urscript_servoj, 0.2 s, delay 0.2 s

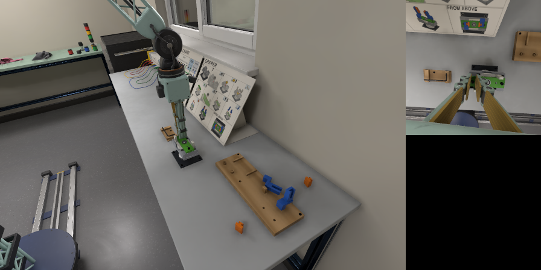R joints 8 54 90 1 36 -4, 886 -120 96, -1 1 -100, -8 -100 -1, 14. Torso joints 168. Base. Camera 696 -780 557, 32 75 -58, 89 -45 -8
servoj([0.1418, 0.9477, 1.5649, 0.0104, 0.6356, -0.0749])
rq_move(235)
set_torso([0.168])
set_base([0.000, 0.000, 0.0000])

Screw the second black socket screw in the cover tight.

servoj([0.1408, 0.9488, 1.5667, 0.0105, 0.6294, -0.0900])
rq_move(255)
set_base([0.000, 0.000, 0.0005])
